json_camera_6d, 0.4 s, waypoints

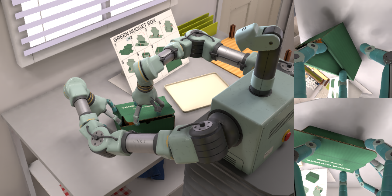R -12 58 1521, -3 65 76, -100 1 -5, 96, tips 0 -56 146, 49 28 147, -48 28 147. L -145 90 1611, 54 52 66, -78 61 15, 76, tips 0 46 146, 40 -22 146, -40 -23 146. Base. Camera 1164, 0 -78 -63
{"right": {"position": [-0.012, 0.058, 1.521], "rotation": [0.042, 0.756, -0.654, -0.999, 0.012, -0.051], "gripper": 0.096, "thumb": [0.000, -0.056, 0.146], "index": [0.049, 0.028, 0.147], "middle": [-0.048, 0.028, 0.147]}, "left": {"position": [-0.145, 0.090, 1.611], "rotation": [0.323, 0.595, -0.735, -0.775, 0.612, 0.155], "gripper": 0.076, "thumb": [0.000, 0.046, 0.146], "index": [0.040, -0.022, 0.146], "middle": [-0.040, -0.023, 0.146]}, "base": [0.000, 0.000, 0.000]}

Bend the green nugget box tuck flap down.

{"right": {"position": [-0.012, 0.058, 1.521], "rotation": [0.042, 0.755, -0.654, -0.999, 0.011, -0.051], "gripper": 0.097, "thumb": [0.000, -0.057, 0.146], "index": [0.048, 0.027, 0.147], "middle": [-0.048, 0.028, 0.147]}, "left": {"position": [-0.144, 0.097, 1.618], "rotation": [0.325, 0.595, -0.735, -0.776, 0.612, 0.153], "gripper": 0.077, "thumb": [0.000, 0.046, 0.146], "index": [0.041, -0.024, 0.147], "middle": [-0.040, -0.023, 0.146]}, "base": [0.000, 0.000, 0.000]}
